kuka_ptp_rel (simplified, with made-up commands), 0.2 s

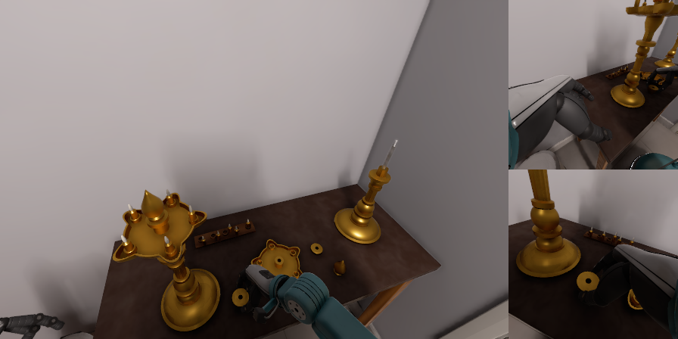R joints -5 14 -23 113 15 -51 35, 386 -70 32, 0 50 -87, 100 0 0, 23, tips 15 18 124, 15 71 125, 7 43 72. L joints -16 53 13 107 101 -59 -9, 362 315 149, -18 -65 -74, -96 26 0, 48, tips 15 -4 125, 15 -90 126, 6 -44 74. Torso joints 324. Base. Head -18 38. Camera 145 -27 652, 75 -24 -62, -31 -95 0

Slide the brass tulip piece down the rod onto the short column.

R: GRIP(8.4)
R: SET_thumb({thumb_x 0.0, thumb_y 2.9, thumb_z -0.6})
R: SET_index({index_x 0.0, index_y -2.5, index_z -0.6})
R: SET_middle({middle_x 0.0, middle_y 0.1, middle_z -2.3})
L: GRIP(47.8)
